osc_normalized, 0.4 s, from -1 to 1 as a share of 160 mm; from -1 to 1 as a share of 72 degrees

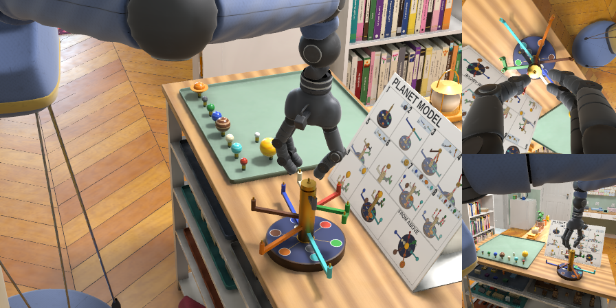R 655 -416 199, -4 3 -100, -78 62 5, 32, tips 0 -28 177, 15 26 178, -15 27 178. Base. Camera 273 -1669 1047, 15 83 -53, 98 -18 -1

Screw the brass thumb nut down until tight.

[0.016, -0.054, 0.012, 0.000, 0.000, 0.000, 0.58, 0.000, 0.000, 0.000, 0.000, 0.000, 0.000, 0.000, 0.000, 0.000, 0.000, 0.000, 0.000]
